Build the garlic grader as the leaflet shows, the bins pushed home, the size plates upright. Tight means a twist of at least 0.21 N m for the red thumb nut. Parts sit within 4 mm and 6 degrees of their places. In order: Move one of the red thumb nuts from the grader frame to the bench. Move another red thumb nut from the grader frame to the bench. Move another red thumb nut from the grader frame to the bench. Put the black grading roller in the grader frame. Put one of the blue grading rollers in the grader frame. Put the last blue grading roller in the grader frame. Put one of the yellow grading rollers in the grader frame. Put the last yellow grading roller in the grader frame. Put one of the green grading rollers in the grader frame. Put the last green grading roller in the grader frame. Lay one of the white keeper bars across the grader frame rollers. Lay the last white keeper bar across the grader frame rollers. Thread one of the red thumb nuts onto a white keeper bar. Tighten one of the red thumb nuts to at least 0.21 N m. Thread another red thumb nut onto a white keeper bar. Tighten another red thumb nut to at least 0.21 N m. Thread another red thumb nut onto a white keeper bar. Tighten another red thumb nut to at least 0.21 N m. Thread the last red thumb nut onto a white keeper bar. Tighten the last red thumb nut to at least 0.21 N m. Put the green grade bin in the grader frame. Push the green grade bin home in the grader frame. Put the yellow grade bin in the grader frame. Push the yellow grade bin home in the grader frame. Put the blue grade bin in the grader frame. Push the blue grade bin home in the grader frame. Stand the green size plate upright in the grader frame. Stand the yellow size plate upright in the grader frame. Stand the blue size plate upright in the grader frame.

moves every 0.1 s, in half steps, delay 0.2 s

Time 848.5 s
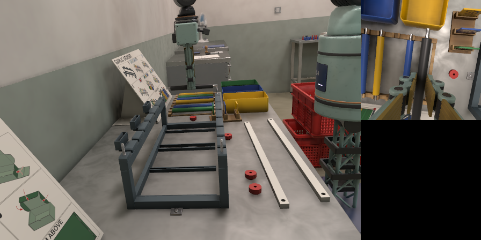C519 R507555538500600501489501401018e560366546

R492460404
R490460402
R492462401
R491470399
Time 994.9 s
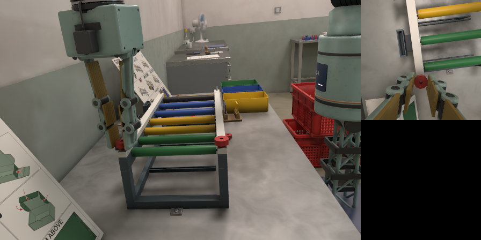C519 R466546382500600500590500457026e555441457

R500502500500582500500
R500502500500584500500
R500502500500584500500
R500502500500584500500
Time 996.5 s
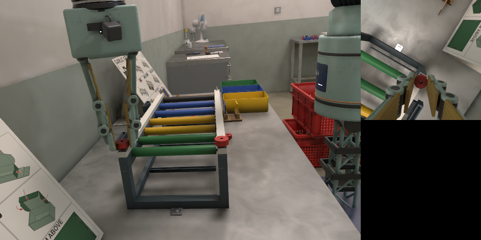C519 R466546382500600500402500479026e556440457

R500502500500580500500
R500502500500570500510
R500502500500544500508
R500502500500518500500
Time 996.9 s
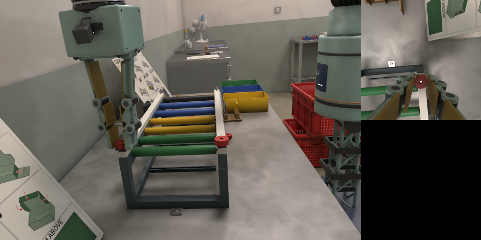C519 R466546382500600500408500539026e556440457

hold
R500500500500496500500
R500498500500468500500
R499500498500436500500
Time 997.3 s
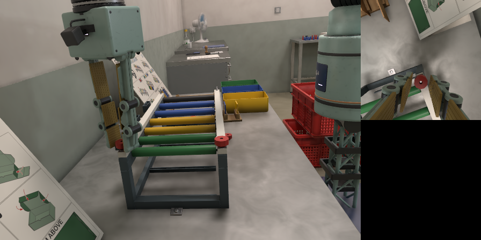C519 R466547382500600500418500557037e556441457

R499500498500418500500
R500500500500416500500
R501500502500416500500
R500498500500416500500
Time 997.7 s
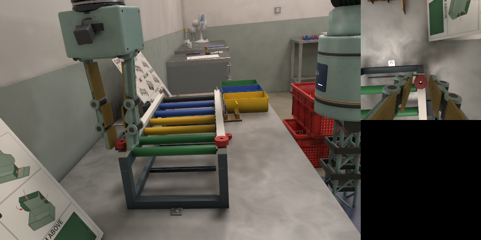C519 R466547382500600500402500521035e555441457

R500500500500416500500
R500500500500418500500
R500500500500418500500
R500500500502416499500
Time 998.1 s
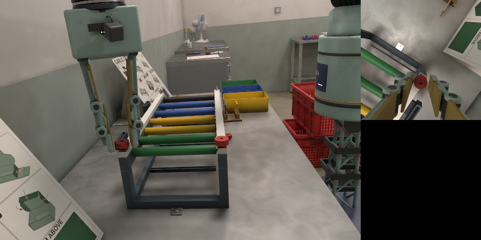C519 R466547382500600500408500460035e556440457

R500500500502416499500
R500500500500418500500
R500500500500418500500
R500500500500418500500
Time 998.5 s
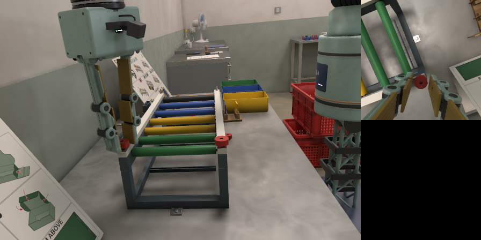C519 R466547382500600500448500414035e555441457

R500502500500416500500
R500500500500416500500
R500498500500416500500
R500500500500418500500
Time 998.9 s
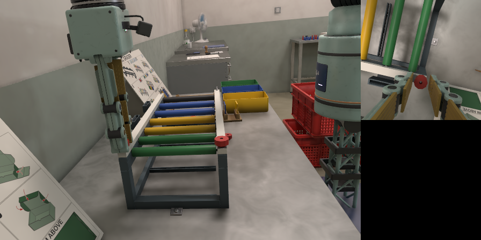C519 R466547382500600500507500400035e555441457

R500500500500418500500
R500500500500418500500
R500502500500416500500
R500500500500416500500
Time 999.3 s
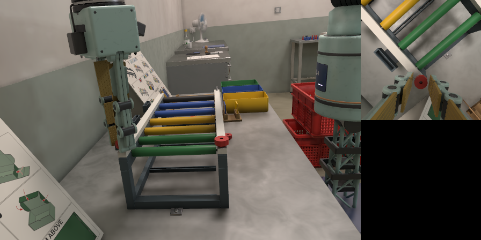C519 R466547382500600500564500423035e555440457

R500500500500416500500
R500500500500418500500
R500498500500418500500
R500500500500416500500
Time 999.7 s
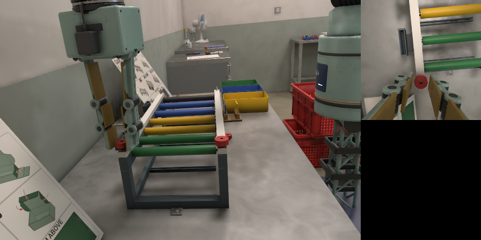C519 R466547382500600500597500475035e555440457

R500502500500416500500
R500500500500418500500
R500500500500418500500
R500500500500416500500
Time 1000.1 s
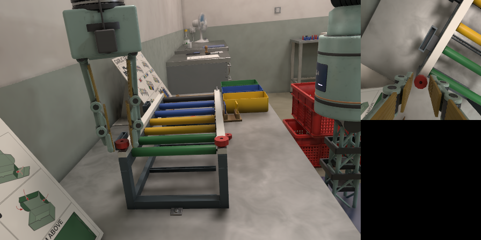C519 R466547382500600500593500536035e555441457

R500500500500416500500
R500500500500418500500
R500500500500418500500
R500500500500416500500
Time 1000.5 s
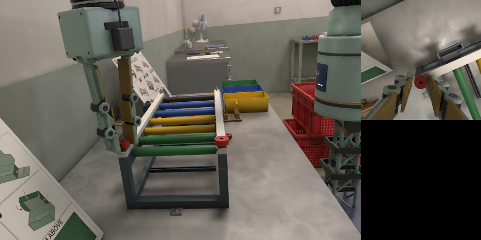C519 R466547382500600500555500583035e555441457

R500502500500416500500
R500500500500422500500
R500500500500430500500
R500500500500454500500
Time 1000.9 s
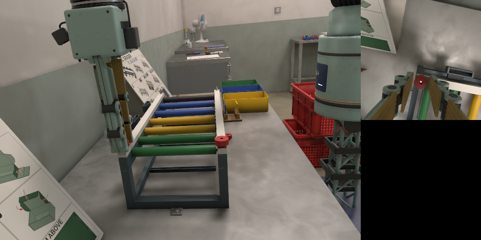C519 R466547382500600500496500600035e555441457

R500500500500480500500
hold
R500500500
R500498500500502500479
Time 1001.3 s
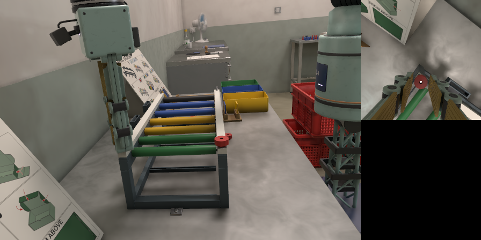C519 R466547382500600500462500592035e555441457

hold
hold
hold
R500500500500502500500
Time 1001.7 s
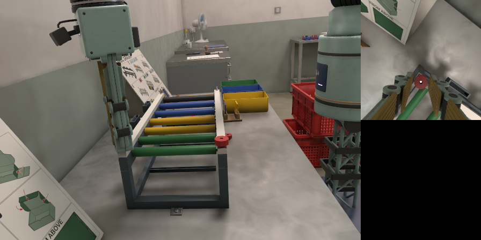C519 R466547382500600500462500593031e555442457

R500500500500528500500
R500500500500560500500
R500500500500580500500
R500500500500584500500
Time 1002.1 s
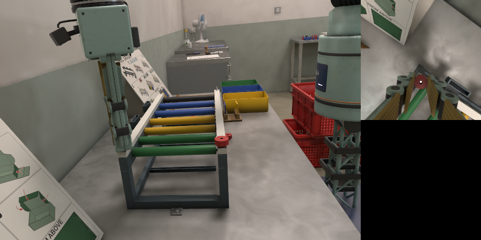C519 R466547382500600500470500595026e555442457

R500500500500582500500
R500500500500582500500
R500500500500584500500
R500500500500584500500
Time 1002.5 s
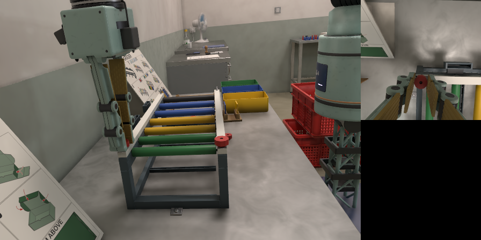C519 R466547382500600500529500596026e555441457

R500500500500584500500
R500500500500584500500
R500500500500584500500
R500500500500582500500
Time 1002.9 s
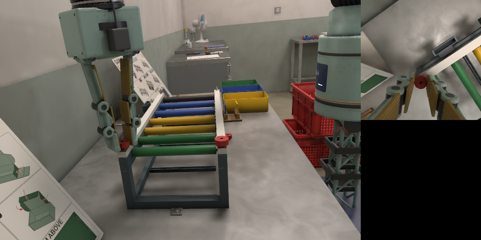C519 R466547382500600500579500561026e555441457

R500500500500582500500
R500500500500584500500
R500500500500584500500
R500500500500584500500
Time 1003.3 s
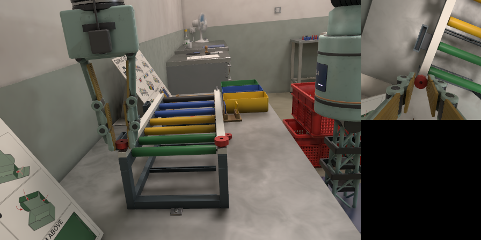C519 R466547382500600500600500504026e555440457

R500500500502582499500
R500500500502582499500
R500500500500584500500
R500500500499584503500
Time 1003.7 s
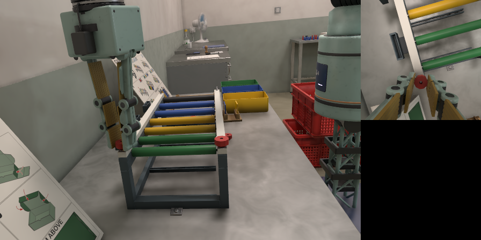C519 R466547382500600500584500445026e555441457

R500500500501584502500
R500500500502584499500
R500500500499582498500
R500500500500582500500
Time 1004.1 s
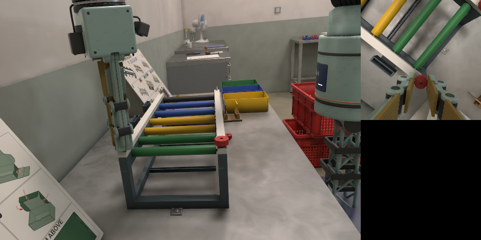C519 R466547382499600500536500407026e556440457

R500500500500584500500
R500500500500584500500
R500500500500584500500
R500500500500582500500
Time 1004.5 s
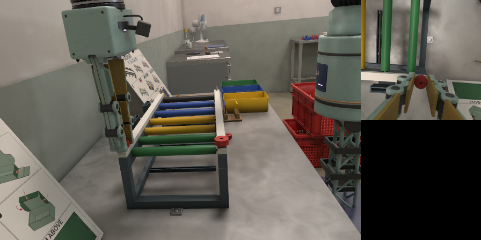C519 R466547382500600500475500403026e555441457

R500500500500584500500
R500500500500584500500
R500500500500582500500
R500500500500582500500
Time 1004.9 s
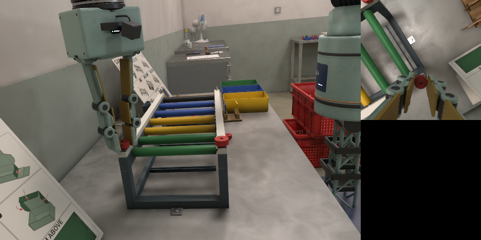C519 R466547382500600500423500436026e555441457

R500500500500584500500
R500500500500584500500
R500500500500584500500
R500500500500580500500
